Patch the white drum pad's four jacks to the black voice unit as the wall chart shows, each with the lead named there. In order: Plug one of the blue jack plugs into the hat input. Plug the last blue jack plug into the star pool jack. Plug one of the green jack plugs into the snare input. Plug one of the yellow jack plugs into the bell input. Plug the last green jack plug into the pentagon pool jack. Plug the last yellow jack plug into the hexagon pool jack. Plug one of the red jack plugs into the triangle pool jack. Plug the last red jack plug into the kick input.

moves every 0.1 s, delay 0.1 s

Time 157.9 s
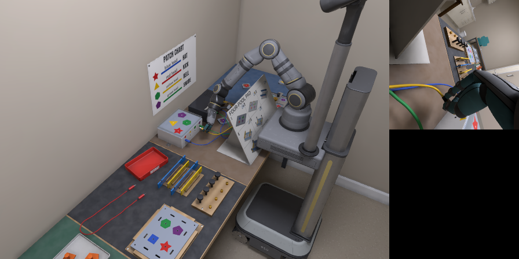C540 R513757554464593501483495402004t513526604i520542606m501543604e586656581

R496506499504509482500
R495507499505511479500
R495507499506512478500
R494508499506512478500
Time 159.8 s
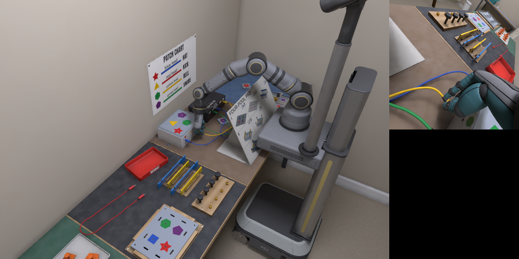C540 R507763556520596519460525412004t513526604i520542606m501543604e569666562

R496500503500501500500
R497500503
R497499503
R497499503
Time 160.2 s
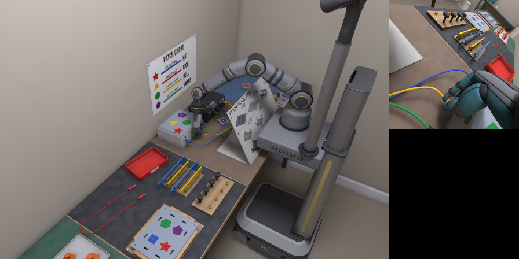C540 R506763557520596518460525412004t513526604i520542606m501543604e568667562

hold
Rt502521493i497489496m503492496
Rt501516495i497492497m503494497
Rt500511498i498494498m503496499
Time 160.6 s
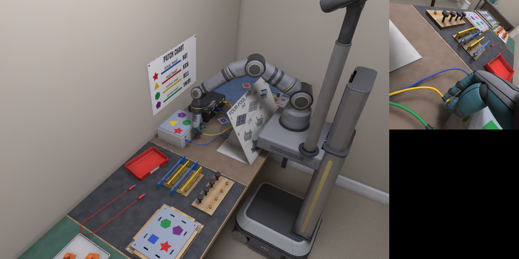C540 R505763557520596518459525412004t513526604i521542606m502543605e568668562

Rt500510498i497495498
hold
R499500501t500513497i498494498m500494498
R497500503t500514496i498494498m500494497
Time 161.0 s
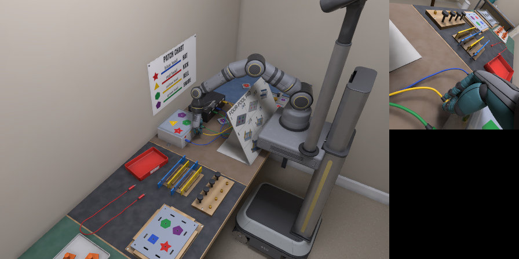C540 R505763557520596518459525412005t513525605i520541605m505543606e568668562

R495500505t500515496
R493499507t500516495i497493497m499493496
R492499508t500517494i497492497
R493499508t500518494i497491496m498492496
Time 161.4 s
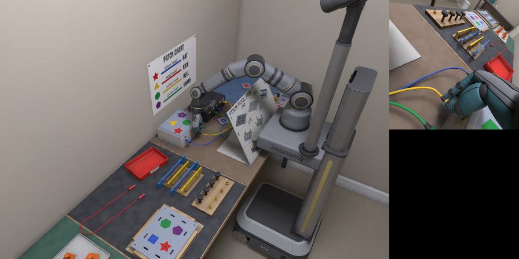C540 R504763558520596518459525412004t514525605i520542605m506543606e567669563

R492499509i497489495m499491495
R492500509t499518494i496488495m499490494
hold
R494500507
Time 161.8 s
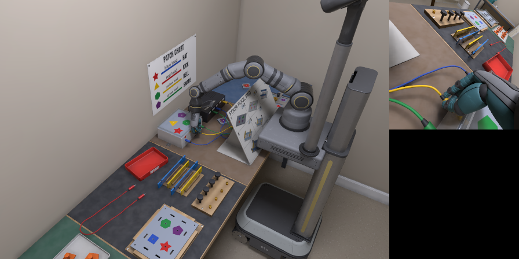C540 R503763559521596518460525412003t516527605i524542606m507544606e566671563

Rt496517494i492487495m498489494
hold
Rt498519493i494487495
R497501506t497514495i501492497m497492496
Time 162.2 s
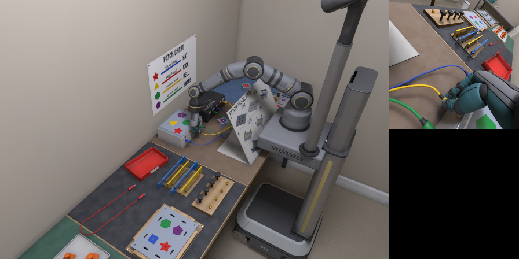C540 R502762559521596518460525412003t517528605i519544606m507544606e566671563

Rt496508498i503496499m498496498
Rt496506498
R500503504
R502502501t496505498i499498499
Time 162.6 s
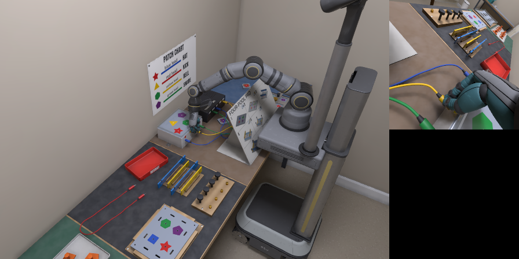C540 R501762559520596518459525412000t517531604i520539604m506543606e566671563

R503501498t496504498i499498499m499496498
R504501498t496501499i500504501m500501499
Rt497496500i502511502m500509500
R502501500t497494500i501516502m500513500
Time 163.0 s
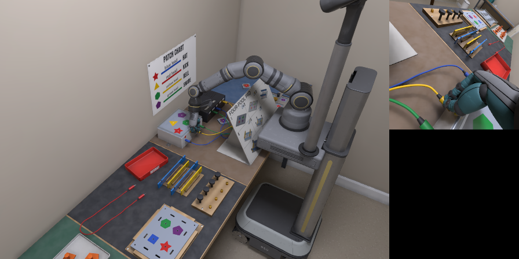C540 R502762559520596518459525412000t515529604i519538604m505542605e566670563

Rt498493501i501518501m500511501
Rt498494501i500513499
Rt499496501i500506499
Rt499499500
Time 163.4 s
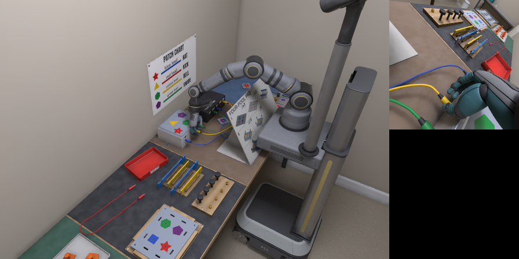C540 R502762559520596518459525412020t513523605i520556606m506555605e566670563

R501499501500500501500t500501500i500499500
R504499501502503503500
R507500501503506505500
R509503501504508507500
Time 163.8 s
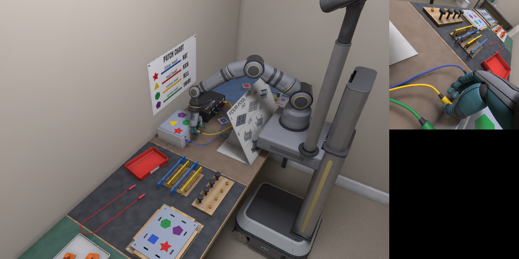C540 R502762559519596519458525413020t512523605i520556605m506555606e567669563

R509504501504508507500
R506503501503506505500
hold
R502501500
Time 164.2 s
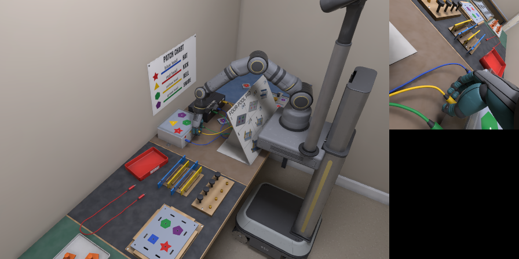C540 R505763559514597521449526418020t512523605i520555605m506555606e570664562

R501500500
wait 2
R500499501
R500498501t500502500i500499500m500498500
Rt500506500i500495500m500494500
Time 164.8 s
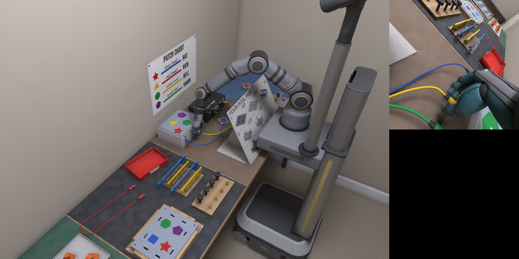C540 R505763559514597522449526418020t512523605i520555605m506555606e570663562

Ri500495500
R500499500t500506500i500494500m500494500
Rt500506500i500494500
Rt500501499i500494500m500499499
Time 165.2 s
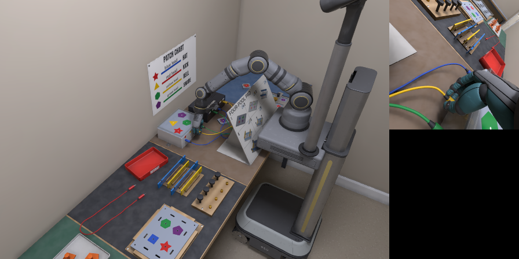C540 R505763559514597522449526418009t513528605i520550606m506550606e570663562

Ri500494500
Rt501510497i499497498m499494497
Rt502519494i498494497m499491497
Rt503527490i497491495m499488495
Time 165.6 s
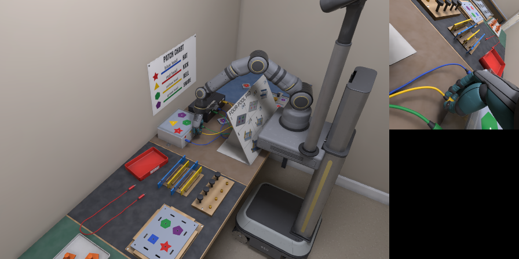C540 R505763559514597522449526418007t513528605i521546606m506549605e570663562

Rt503526489i497489495m499487494
R499499503
R497499505t502524490
R495499507
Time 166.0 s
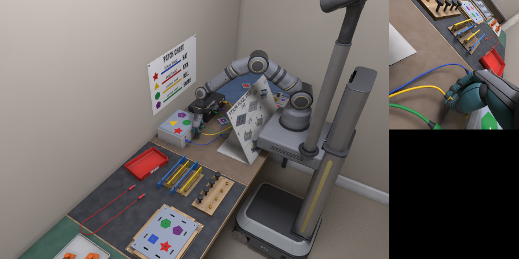C540 R505763559514597521449526418005t513531605i520547605m506549606e570663562

R493499508
R492499509
R491499510
hold
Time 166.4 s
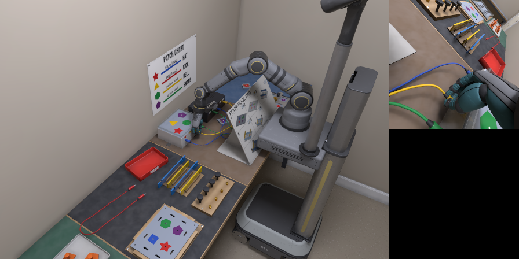C540 R504763559515597521449526418005t514532605i520548606m506550606e570664562

hold
R495499507
Rt500522490i497486494
hold
hold
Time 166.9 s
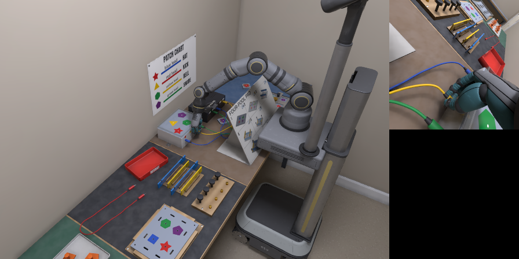C540 R503763560515597521449526418005t514532605i521548606m506550606e569665563

R499500502
R503500499e502494494
R504500498e502494494
hold
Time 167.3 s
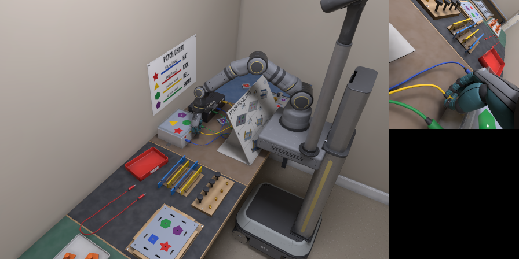C540 R503763560514597521449526418005t514531605i521548606m506550606e569665562

Rt502524489i497488495
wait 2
R501500501t503522491i497490496m499488494
R500500501t501512495i498495498m499493496
Rt500500499i499502500m499500499
Rt500496500i500504500m499502499
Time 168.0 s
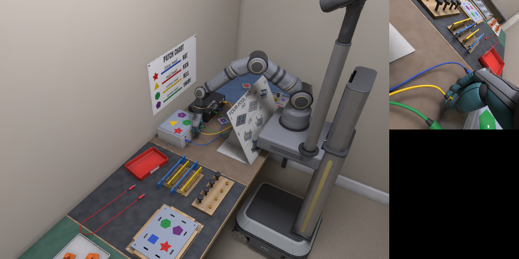C540 R504763560514597522449526418005t513531605i520548605m506550606e570664561

R500499501t500496500
Ri501503500
R500499501
Ri501500500
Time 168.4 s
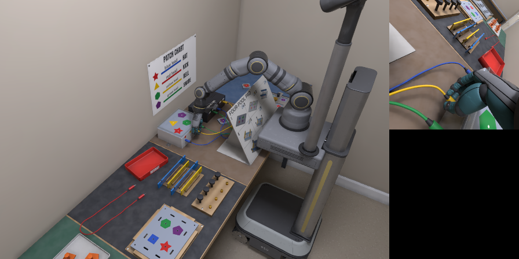C540 R504763560514597522449526418012t512527605i520551605m505552605e570664561

R501490500t500496500i500504500m500504500
R504474499
R505457497500502501500
R505446497500505504500
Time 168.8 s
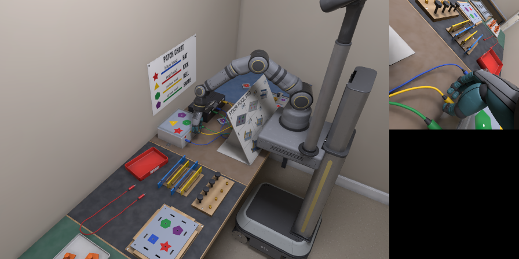C540 R504759559514597522448526418019t512523605i520555605m505555605e571662561

R501447497499509506500
R497456499498514509500
R494467500497517511500
R491477501497519513500
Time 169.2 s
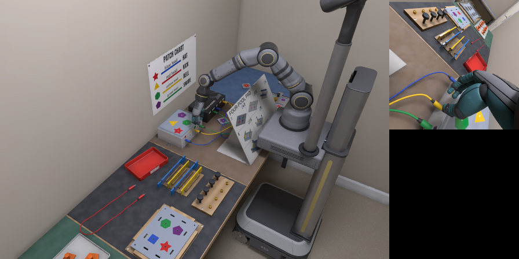C540 R504743558509598519438521424021t512523605i520556605m505556605e579652559

R490483501496520513500
R489488502495521513500
R488491503495521512500
R488492503494520512500
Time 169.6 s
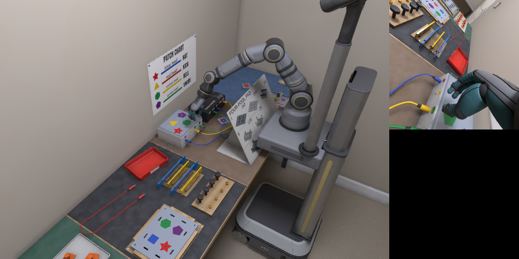C540 R500738558499599514421507439021t512523605i520556605m505556605e585648559

R488493503494520512500
R488495503494520512500
R488496503493520512500
R488498503492520512500
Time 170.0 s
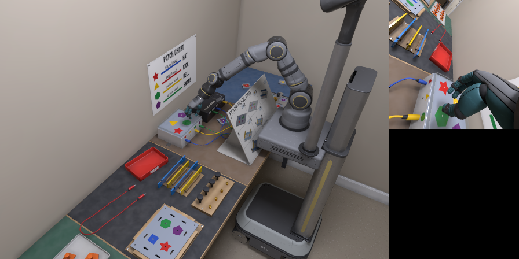C540 R496736559488599509409493458021t512523605i520556605m505556605e587646560

R491504502493519509500
R492502503493517507500e509525567
R492496504493515507500e510530566
R490491504492515508500
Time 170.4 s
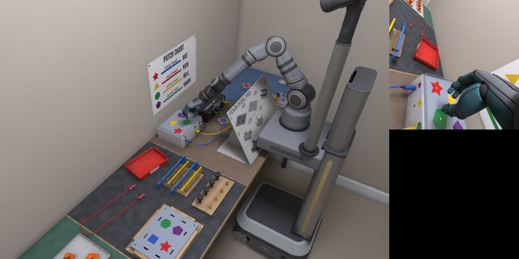C540 R493738559480598505404482478021t512523605i520556605m505556605e589649573

R488490504491517510500
R486493503490519511500
R486495503489519511500
R486496502488519511500
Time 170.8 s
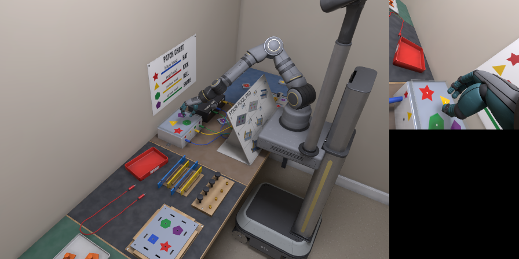C540 R489735560471596500404471499021t512523605i520556605m505556605e591659589

R487497502488519510500
R489498502490516508500e493525513
hold
R497500501497505503500
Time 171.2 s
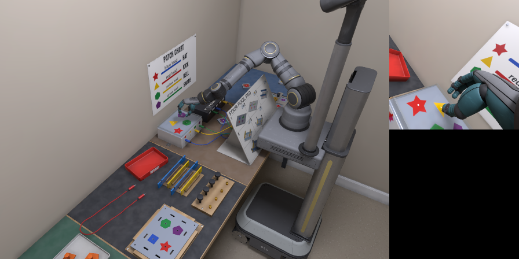C540 R484734560461592495409463521021t512523605i520556605m505556605e589667595

hold
hold
hold
hold
B500505500
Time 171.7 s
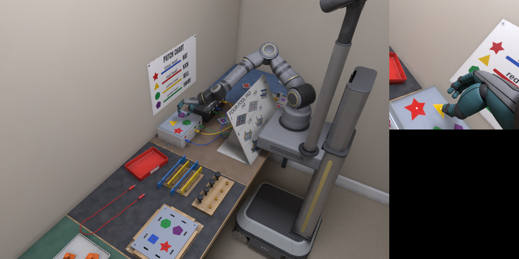C540 R484734560459591495411462524021t512523605i520556605m505556605e588670596

B500514500
B500525500
B499535500
B499544501
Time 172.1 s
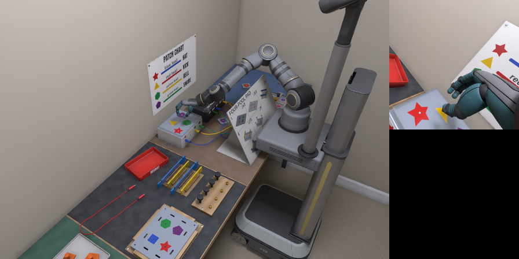C540 R481734556459591494411462524021t512523605i520556605m505556605e586670592

B499552501
B499558500
B499563500
B499567501
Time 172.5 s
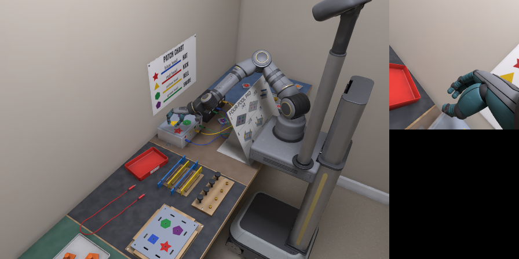C540 R470734538459591494411462524021t512523605i520556605m505556605e575670574

B499570501
B499571500
B499570500
B499567501
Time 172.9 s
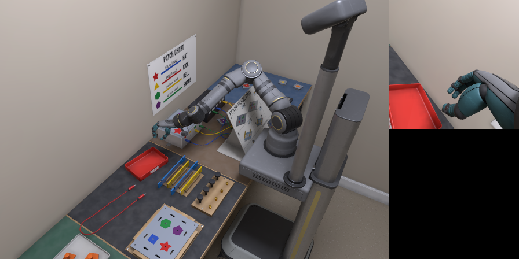C540 R457734516459591494411462524021t512523605i520556605m505556605e560670549

B500562501
B500557501
B499550500
B499542500
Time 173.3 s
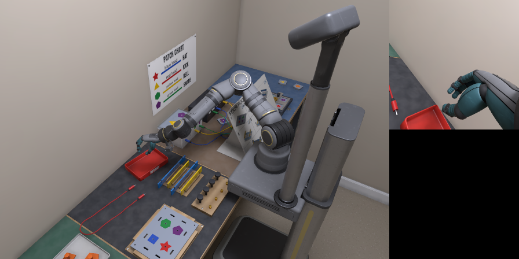C540 R443734492460591494411462524021t512523605i520556605m505556605e545670526

B500533500
B500523500
B500512500
hold
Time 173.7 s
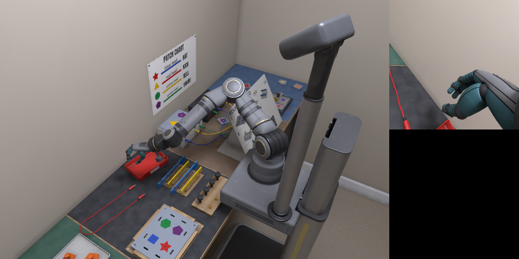C540 R434734477460591494411462524021t512523605i520556605m505556605e538670513

hold
hold
hold
R501509500498507498500
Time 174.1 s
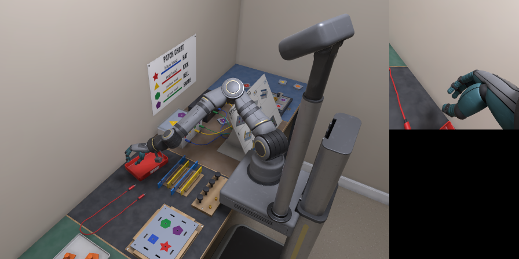C540 R433734476459591494411462524021t512523605i520556605m505556605e537670513

R502519500496514495500
R502528500495520493500
R502531499495522493500
R502531500495523493500e476519489
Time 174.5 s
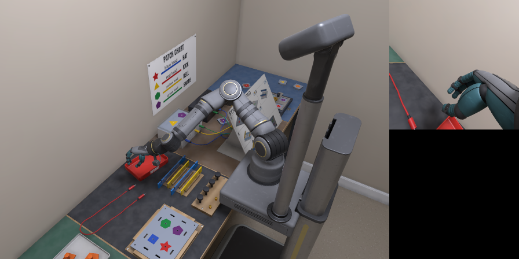C540 R434739476463593496413466535021t512523605i520556605m505556605e534672511

R503531499495523493500
R503531499496524493500
R503530499496522494500
R502521499498516495500
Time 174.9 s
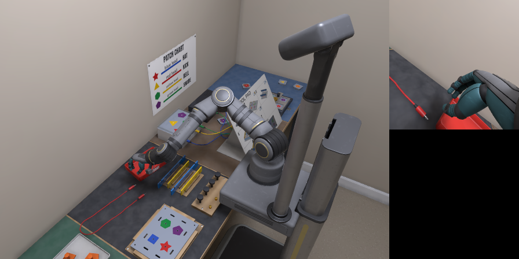C540 R434748476468595498421474555021t512523605i520556605m505556605e527678507

R502512500
R501504500500504499500
hold
hold
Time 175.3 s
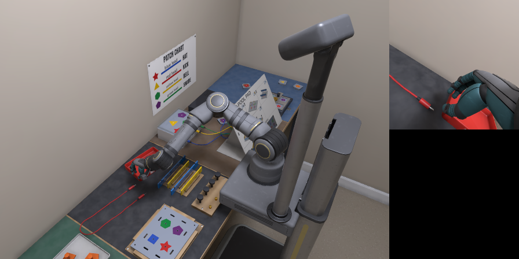C540 R435755476473596501430480569021t512523605i520556605m505556605e522681504

hold
R490509496499500493500
R480520491499500485500
R472532487499500480500
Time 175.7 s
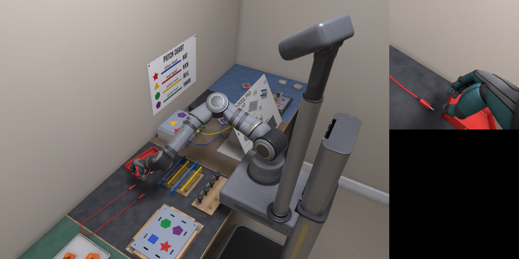C540 R434755476474597501430480569021t512523605i520556605m505556605e522682503

R471538485499500479500
R479538489499500484500
R487533493499500490500
R495522497
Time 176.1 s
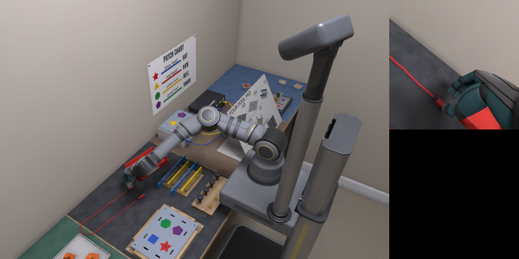C540 R426766471496600500428497570021t512523605i520556605m505556605e513692492

hold
R500504501
Rt500503500i500497500m500497500
Rt500506500i500495500m500495500
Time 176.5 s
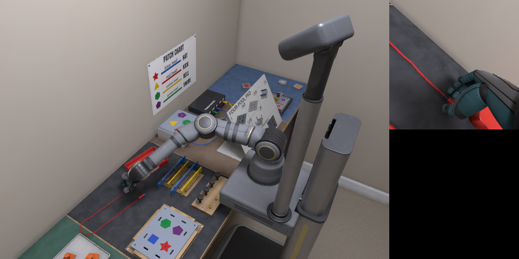C540 R425772470500600500428500570021t512523605i520556605m505556605e511696488

Ri500494500m500495500
R500501501t501506500i500494500m500495500
Rt501507499i500494500m500495500
Rt501508499i500494500m500495500
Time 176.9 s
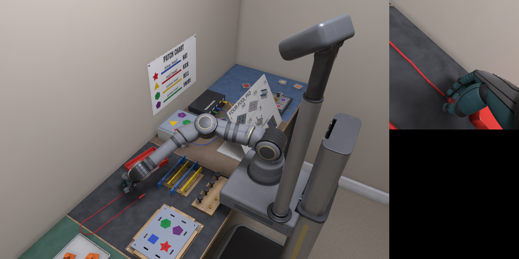C540 R425772470500600500428500569013t512525605i520550606m505551605e511696488

Rt501508499i500494500m500495500
Rt501507498i499498499m500498499
Rt502515495i498494497m499494497
Rt503524490i497491495m499491494
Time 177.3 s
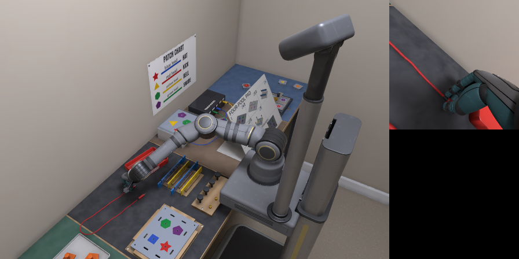C540 R425772470500600500428500570007t512527605i521545606m506547606e511696488

Rt503525489i498490495m499490494
Ri498489495m499489494
Rt503524490
hold
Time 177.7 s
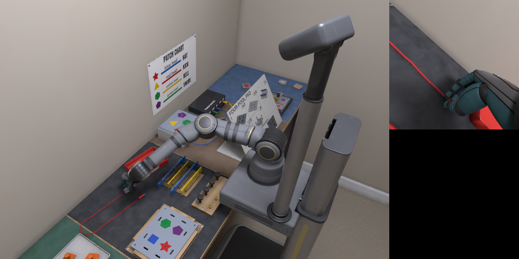C540 R425772470500600500428500570005t512529604i520545605m505547605e511696488

hold
R502482502500500502500e504492509
R504463503500499504500
R507443505500498506500
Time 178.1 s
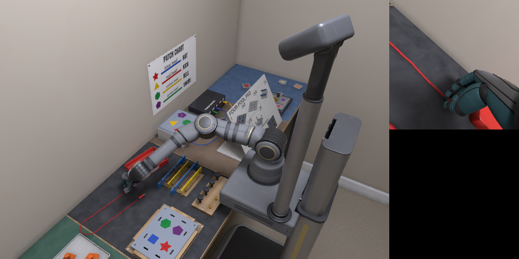C540 R425771470499600500428500570005t512529604i522545605m505547605e511696489

R510434507501496507500
R516437511503491507500
R521447516506485506500e532460531
R525462519508480505500e535467532
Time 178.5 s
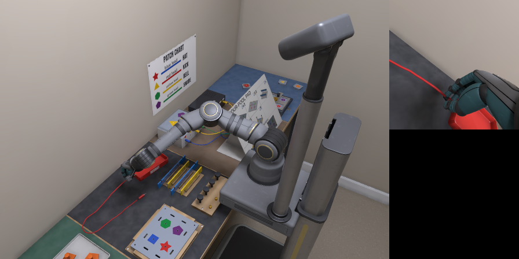C540 R427755472493600500426495568005t512529604i522545605m505547605e516684496

R526474521510478503500e536473530
R526484521510477501500
R525490521511477500500
R524495521511476499500
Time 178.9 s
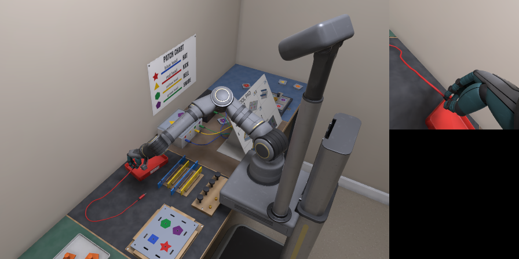C540 R435742478486599508413484547005t512529604i522545605m505547605e527674506

R524497520511476499500
R524498520511477498500
R524498520511477498500e532486513
R524498521511477497500e532486511
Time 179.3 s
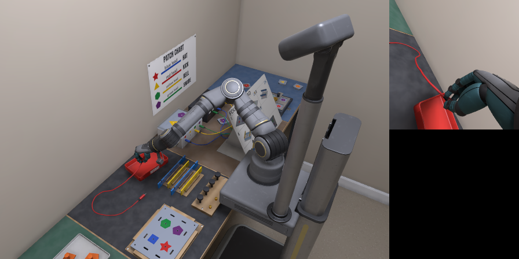C540 R441741484484598515405481524004t512529604i522545605m505547605e538668512

R523498521511477497500
R523498521512477497500
R524498520512478496500
R524498520512478496500
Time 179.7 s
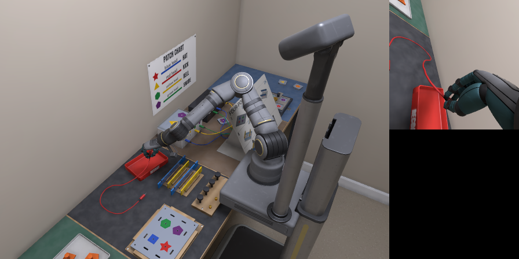C540 R450740492481595524402482493004t512529604i522545605m505547605e548664514

R524498520512478495500e522476488
R524499521512478494500e518473481
R524500521512478493500
R523502519511480493500e498461452
